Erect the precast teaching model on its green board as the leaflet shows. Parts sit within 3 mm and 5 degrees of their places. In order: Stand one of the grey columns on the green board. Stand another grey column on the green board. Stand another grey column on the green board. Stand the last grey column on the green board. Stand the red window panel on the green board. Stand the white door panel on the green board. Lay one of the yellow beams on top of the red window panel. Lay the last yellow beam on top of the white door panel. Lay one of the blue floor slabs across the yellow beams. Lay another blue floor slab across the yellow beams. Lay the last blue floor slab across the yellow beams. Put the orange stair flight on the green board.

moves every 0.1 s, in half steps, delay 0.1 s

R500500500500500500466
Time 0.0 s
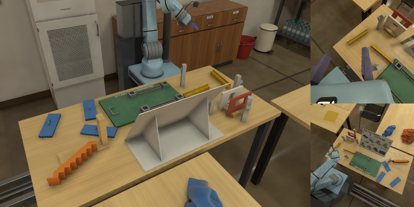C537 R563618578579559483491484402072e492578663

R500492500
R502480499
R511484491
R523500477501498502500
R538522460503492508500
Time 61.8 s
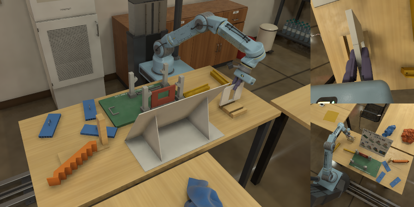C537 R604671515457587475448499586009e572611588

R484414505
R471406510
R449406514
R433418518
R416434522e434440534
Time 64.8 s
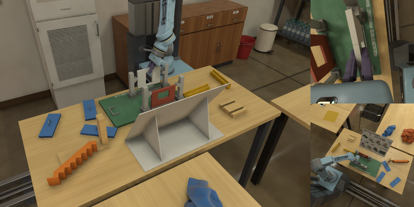C537 R497666542457586475448499586009e523577624

R500512500
hold
hold
R500504500
R500508500501500497500
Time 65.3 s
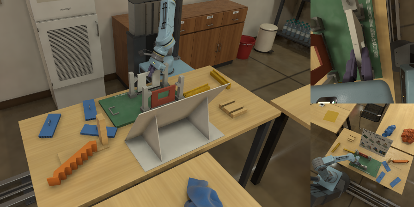C537 R497671542457586475448499586009e523578622

R500510500
R500508500
R501510502
R501510502
R500510500
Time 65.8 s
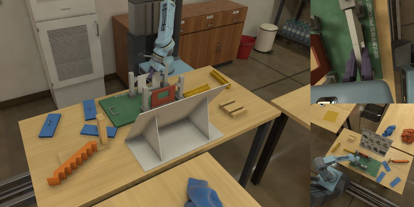C537 R497673542458587475448500586009e523578620

R500508500
R500504500
hold
R500500500
hold
R500502500500500500515
R500500500500500500511
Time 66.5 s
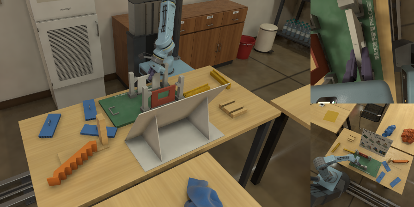C537 R497675542458587475448500586009e524578619

R500500500
hold
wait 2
R499498503
R500496507
R508482512
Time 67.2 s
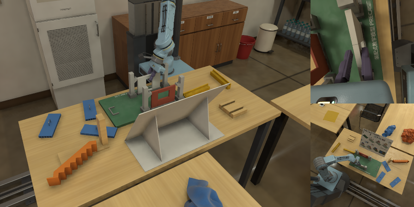C537 R497675542458587475448499586021e524578619

R515468512
R518458512
R518454512500498500500
R520442513500494500500
R526434514500488500500
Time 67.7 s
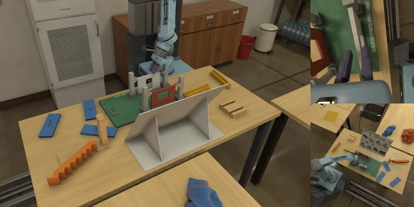C537 R502663546458587474446500584021e523576631

R545440518500478500500
R566456524500468500517
R582478530500464500500
R591498533500464500500
R595514535500462500500
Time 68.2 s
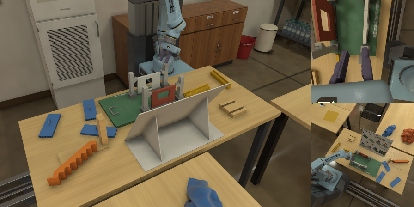C537 R517653552466587464427500569034e521574644

R594524534500462500500
R592530535502462499500
R594534534502462499500
R591538533500462500500
R591540533500460500500
